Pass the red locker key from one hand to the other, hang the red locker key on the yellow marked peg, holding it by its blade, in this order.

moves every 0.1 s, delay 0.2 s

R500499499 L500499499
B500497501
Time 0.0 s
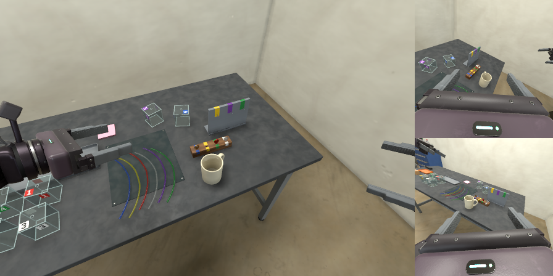C548 R590589312427530562558477579110e611504235 L448580325569533565572480433110e376586215

B501490505
B502481509
L503500499 B504471513
B505463517
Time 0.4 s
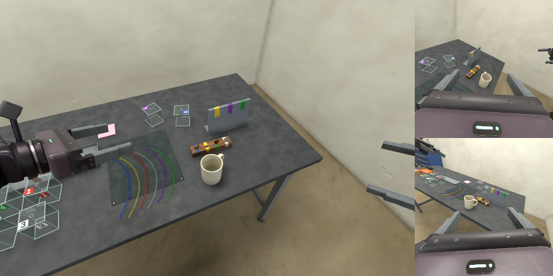C548 R590588312427530562558477578110e611504234 L448580325569533565572480433110e376585216

B506456521
B506450523
B507445525
B508442527
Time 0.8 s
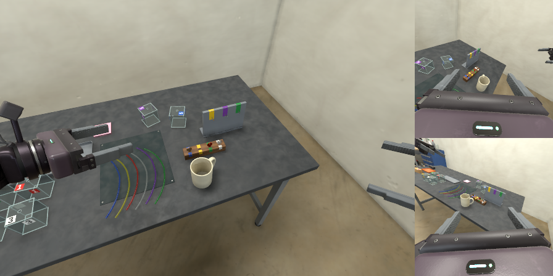C548 R590588312427530562558477579110e611504235 L448580325569533565572480433110e376585215

R500500499 B508441528
B508441528
B508443527
L499499499 B507446525
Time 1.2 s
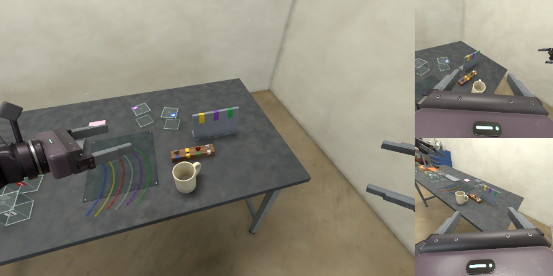C548 R590589312427530562558477579110e607504233 L448580325569533565572480433110e372585216

B506451522
B506457520
B505465517
B503473513
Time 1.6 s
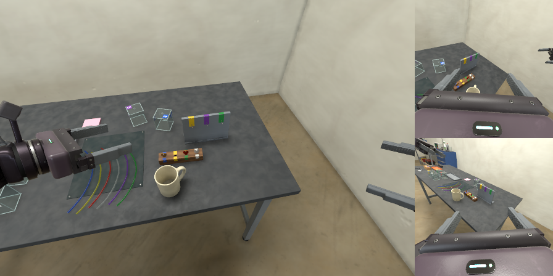C548 R589589312427530562558478579110e607504233 L448580325569533565572480433110e373585215

B502482508
B501492504
hold
hold
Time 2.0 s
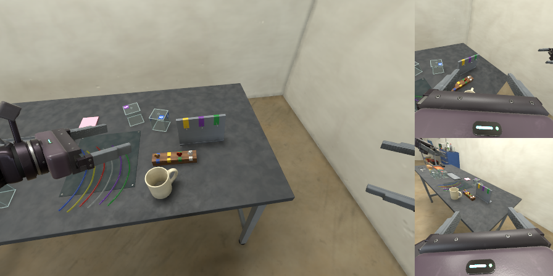C548 R589589312427530562558478579110e609504234 L447580325569533565572480434110e374586214

hold
hold
hold
hold
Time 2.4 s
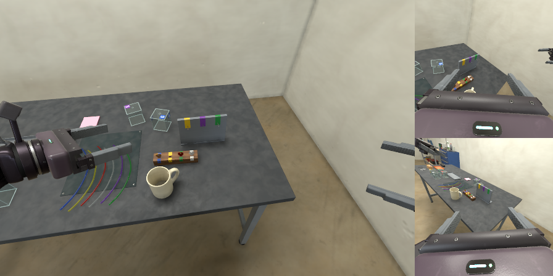C548 R590588312427530562558477579110e611504235 L448580325569533565572480433110e377586215

hold
hold
R489500503500498499460 L501507503498498501460
R478501508501496497460 L505515509496495503460
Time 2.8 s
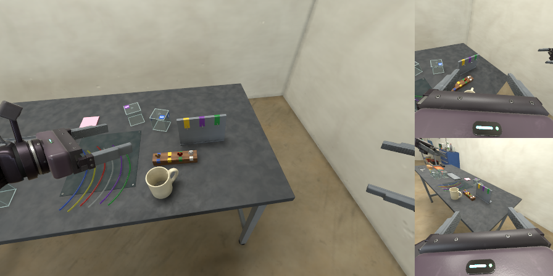C548 R590589312427530562558478579110e611504235 L448580325569533565572480433110e376585215

R468503512501494496460 L508522515494493504460
R462503514500492495500 L509527517493491505500e490482524
R460503515500491494460 L509529518493490505460e500505530
R461503514501492494460 L509529518492490505460e510524537
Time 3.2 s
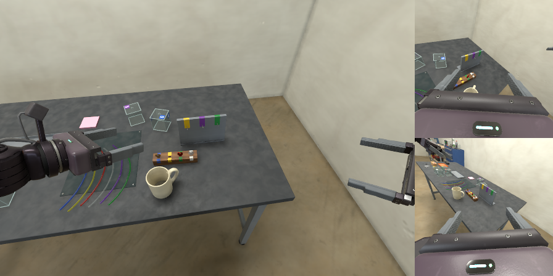C548 R577590317424533555549474583088e609502240 L451590331560543568580479443093e372578223

R459503515501492495460 L511531518491490506460e515529541
R455504516501491494460 L512533519491489506468e521528543
R454504517501490494460 L513535520491488507500
R453504518501490494467 L514535520490488507500
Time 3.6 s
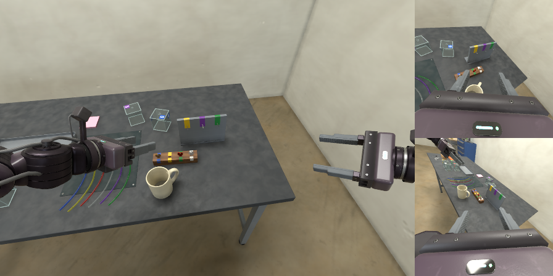C548 R561591324420539546536470588062e609501245 L456602339547555569588480457057e376587235

R453504518501490493500 L513534520490489507500
R453504518501490493500e499508532 L512535520491489507500
R453503518501491494500e496508537 L512535520491488507500
R454503518501491494500e491507540 L512534519490488506500
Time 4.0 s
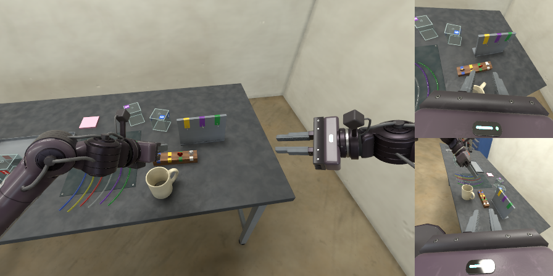C548 R539594332418546534518466592022e610504255 L461618349528569567596484476038e387597253

R454503518501490494500e486507542 L512533519490488506500
R455504518501490494500e487512541 L511533518491489506500
R458503516502492494500e489515536 L510529516492490506500
R464501513502493495500e489514530 L508524513494491505500
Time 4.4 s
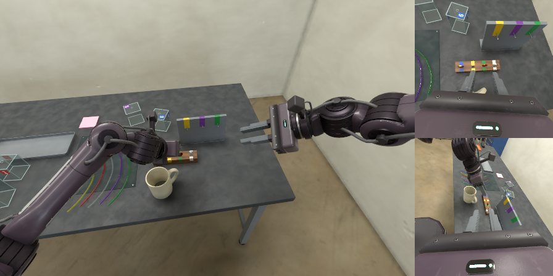C548 R518596340418554521501464593022e606507272 L467634358509580559600492496038e403601268

R472501510501494496500e490512525 L507517509495493503500
R480500507500496497500e492511519 L505512505496495502500
R488499503500498499500e494507512 L502507502498497502500
R495499500e497503506 L500502500
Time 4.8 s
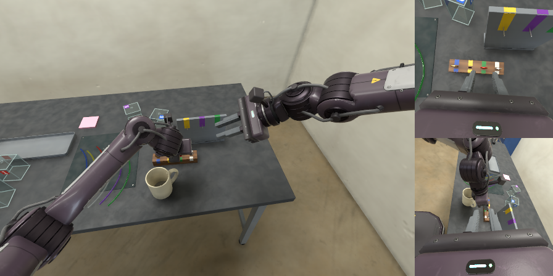C548 R503597346421560513487463592022e601513286 L471645364496586550600499509038e417602278

hold
hold
hold
hold
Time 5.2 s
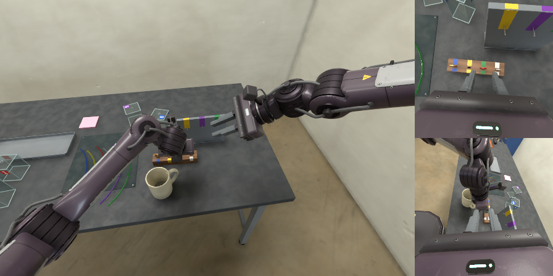C548 R502597347421559513487463592022e600514287 L471645364495587550599500510038e418602278

hold
R499500499
R499499498
L498498498
hold
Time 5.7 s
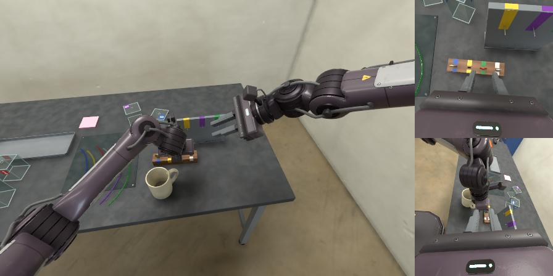C548 R502598347421559513487463592022e600514287 L471645364495587550599500510038e418602278

L499499498
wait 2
R501499499
R504498500501501499500
R511498503502503498500e506503495
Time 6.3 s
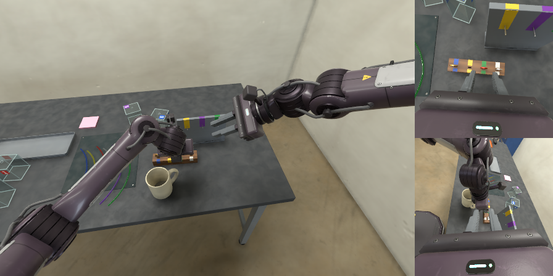C548 R502597347421559513487463592022e600514287 L471645364495587550599500510038e418602278

R518498505502504498500e512507492
R525497506502505498500e516508488
R530497507502507498500e519510484
R533499505502508497500e522515480
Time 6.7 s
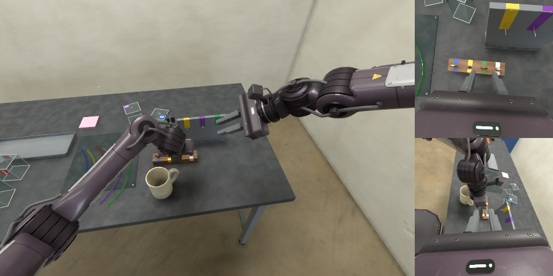C548 R508597349423561518491461591022e606516282 L471645364495587550599500510038e418602278

R535500502501507497500e523519478
R534501498501507498500e523523476
R532504494500506498500e522527476
R526506489499504499500e520532477
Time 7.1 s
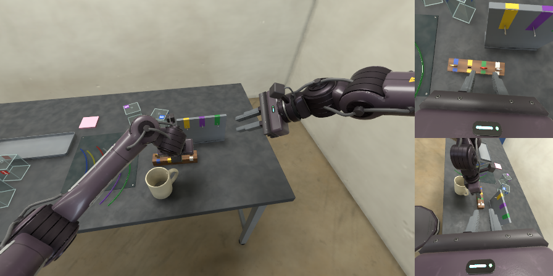C548 R524597351427563528499459591022e617525271 L471645364495587550599500510038e418602278

R519508485498503500500e517536479
R512509481498501500500e513538482
R505509478498498500500e510539485
R498508476498496501500
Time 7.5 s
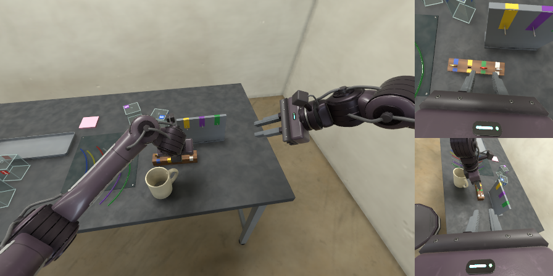C548 R533599347429563531505460591022e624537263 L471645364495587550599500510038e418602278

R492507475498495502500e501539492
R488505476498493502500e498534496
R486504476499492502500e496530500
R485502478500492502500e495527501
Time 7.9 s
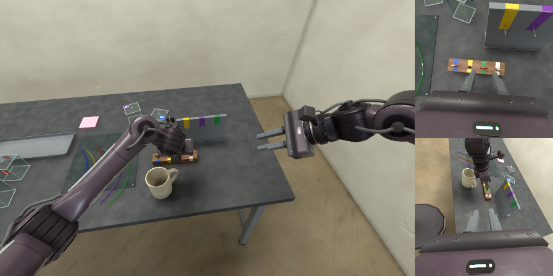C548 R532604337426562525500463593022e626562257 L471645364495587550599500510038e418602278

R486501480500493502500e494524502
R488500484500494501500e494520504
R491499488500495501500e495514505
R494499492e497507503
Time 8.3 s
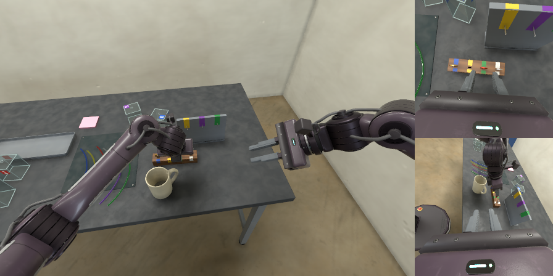C548 R527605329422560517491463592022e624571256 L471645364495587550599500510038e418602278

R497499496500499500500e498503503
hold
R500499498
hold
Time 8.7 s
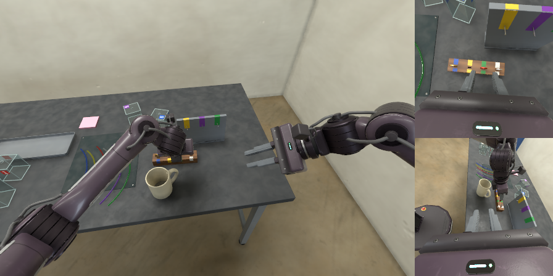C548 R524605327421560513487463592022e623575258 L471645364495587550599500510038e418602278

hold
L499505502
L498512506
L498517509
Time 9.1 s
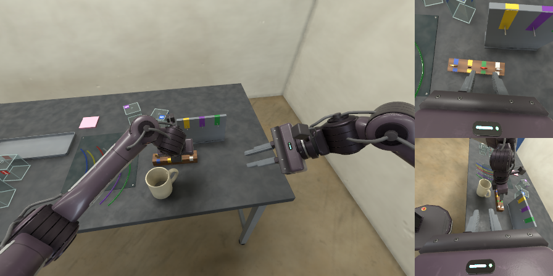C548 R524605326421560513487463592022e623575257 L471645364495587550599500510038e418602278

L498518510
L499516509
L499512506
L499506503
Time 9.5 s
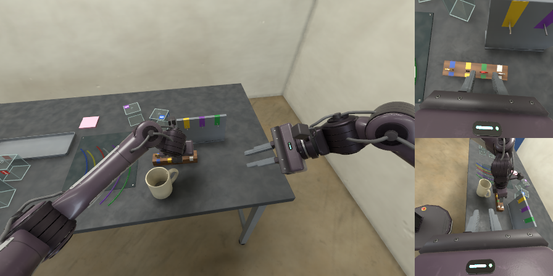C548 R524605326421560513487463592022e623575257 L470654369494587549599501510038e417599280

hold
hold
L500500498
hold
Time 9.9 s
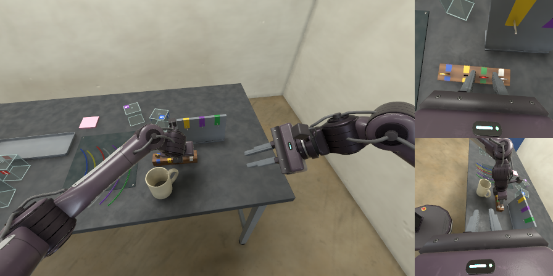C548 R524605326421560513487463592022e623575257 L470656371495587550599500510038e417599280

hold
hold
L499499499500500499480
hold
hold
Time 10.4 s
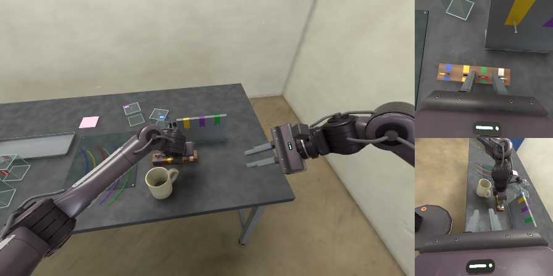C548 R524605326421560513487463592022e623575257 L470656371495587550599500510038e417599280

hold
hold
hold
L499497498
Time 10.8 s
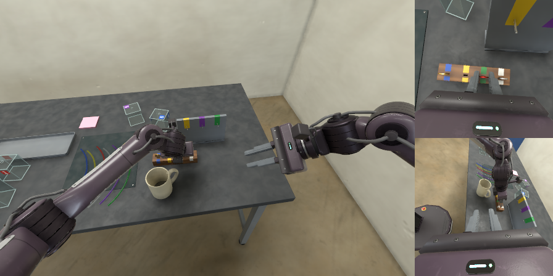C548 R524605326421560513487463592022e623575257 L470656371495587550599500510021e417599280

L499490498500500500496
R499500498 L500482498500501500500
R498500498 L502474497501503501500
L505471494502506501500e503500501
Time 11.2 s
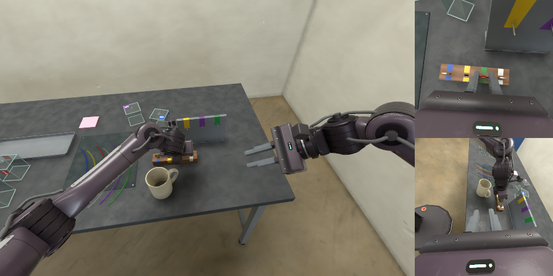C548 R524605326421560513487463592022e623575257 L470653370495587550600500510022e416599280

R498500498 L511472488503511502500
R498501498 L515477484503515503500
R498500498 L516481483504517503500
R498500499501500500500 L516483482504518503500
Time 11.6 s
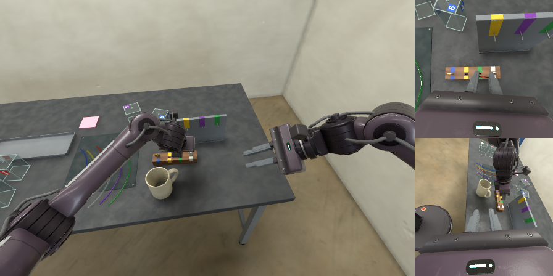C548 R523605326421560513487463592022e623575258 L474642367500585553600502497021e416599280

R497501499 L516484482504518503500
L516484482504517502500
R498501499 L517485482504517502500
R497501498 L517485482504518503500
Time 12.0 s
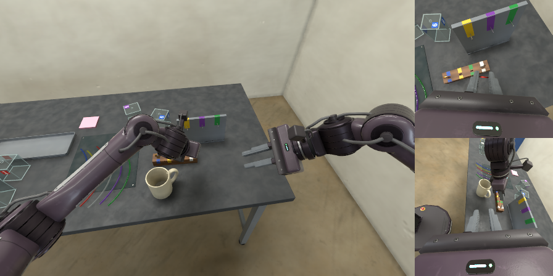C548 R523606327421559513487462592022e622576258 L482634359511581557595508470021e412598279

R497501498 L517484482504518503500
R497501499 L517484481504517503500e498499500
R497501499 L516485481504517503500
R497501498 L517485481503518502500
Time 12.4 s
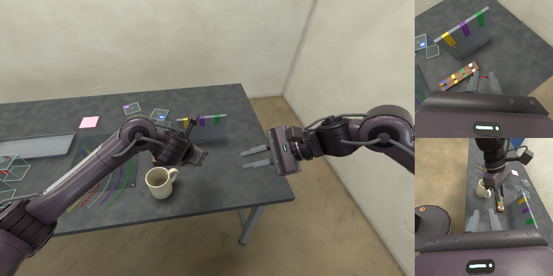C548 R522607327421559513487462592022e622576259 L490628352523578558583515446021e409596279

R497501498 L516484481504518502500
R498501499 L516485481504517503500
R498500499 L517485481504517503500e499490507
R498500499 L517484481504518503500e496485510
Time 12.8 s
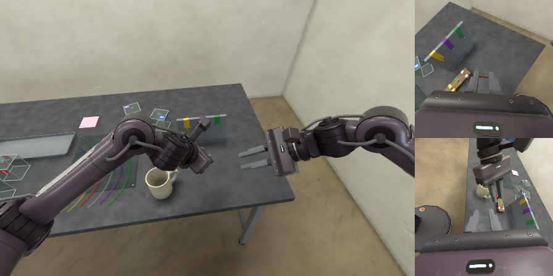C548 R520608327421559513487462592022e622577260 L498620343536576554562523425021e408595280

R498501499 L516485481504518502500e494480510
R498501498 L516485480504517502500e495480510
R498500498 L515485480504517503500e499483510
L515486481504516503500e500483510
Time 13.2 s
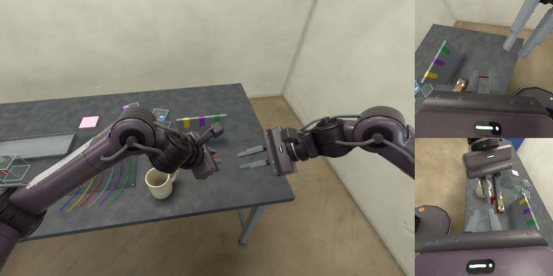C548 R520608327421559513487462592022e621578260 L506614334547575547539531413021e406587284

R499500499 L513488484503514502500e500483509
L510489486502512501500
R498500499 L507492489502509501500
L504495493501506501500
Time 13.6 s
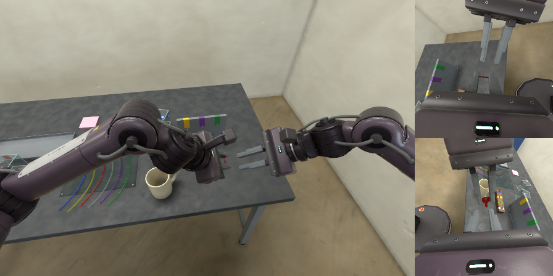C548 R519608327421559513487462592022e621578260 L512609328553574541520536409021e406581287

R499499498 L502497496
hold
hold
hold
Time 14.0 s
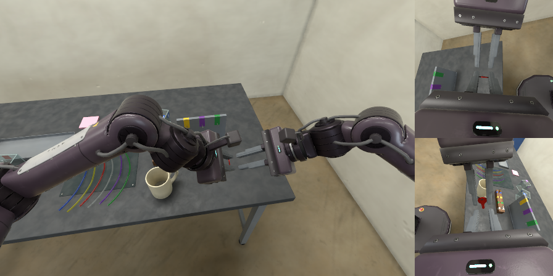C548 R519608327421559513487462592022e621579261 L514607326555575538513537408021e407579288

hold
R493504499501500499500
R486509499
R485509500501501499500
R488507501
R493504499
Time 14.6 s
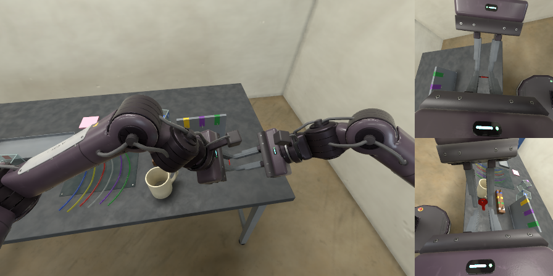C548 R516610327421560514487462591022e619581262 L514607326555575538513537408021e407579289

hold
hold
hold
R500499499500500500485
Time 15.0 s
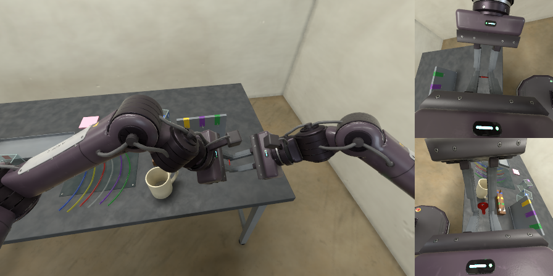C548 R513613328422560515487461591022e618584264 L514607326555575538513537408021e407579288

hold
hold
hold
hold
hold
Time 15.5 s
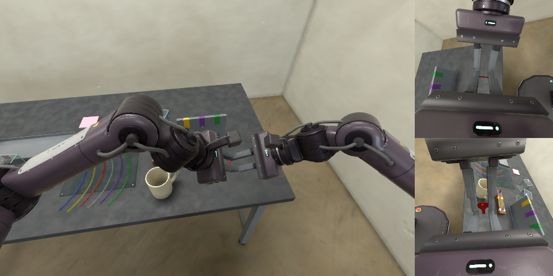C548 R513613328422560515487461591014e618584264 L514607326555575538513537408021e407579288

hold
hold
L499499499500500500525
hold
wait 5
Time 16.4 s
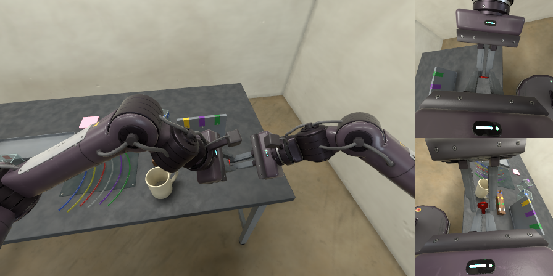C548 R513613328422560515488461591008e618584264 L514607326555575538513537408032e407579289

hold
R502497498 L497497497e497495500
R507493497 L494492495e491485501
R506494500499503500500 L489486492e484478500
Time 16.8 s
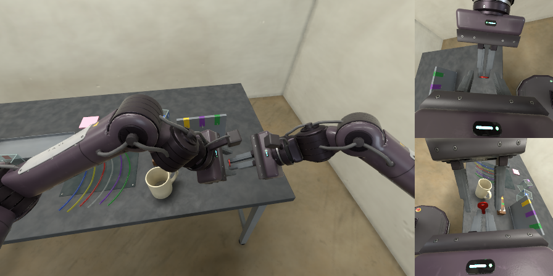C548 R513612328422560515487461591008e618584264 L514607326555575537513537408046e407579288

R500499505498507500500 L484481489e482473498
R493503510497511501500 L476481489e478479492
R489506514496515501500 L466484491e469481482
R486508516495516501500 L458487494e461482472
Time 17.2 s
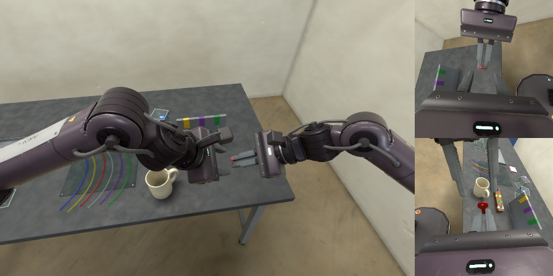C548 R514612330423560521497464593008e618584263 L506600322555575538513537408046e398568287

R485509516495517501500 L453491496e459488463
R485510517496518501500 L452495497
R485511517496518501500 L452497497
R486511517495517501500 L454497497e474500456
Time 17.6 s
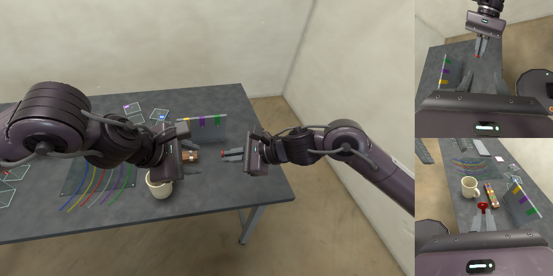C548 R508616338429561535522472593008e612592266 L487596320555575538513537408046e382562271

R486510517495517501500 L457497498
R486511517496517501500 L463498498
R486511516496517501500 L470498498
R487511516495517501500 L477498499
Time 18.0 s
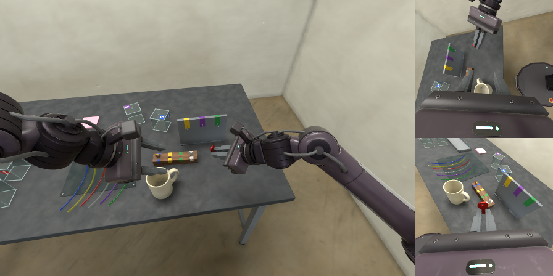C548 R503621345438563546544478587008e605599270 L470595320555575538513537408046e373562256

R487510516495517501500 L485498499
R487510516496518501500 L492499499
R487511516496518501500e471516508 L497499499
R488511515496517501500
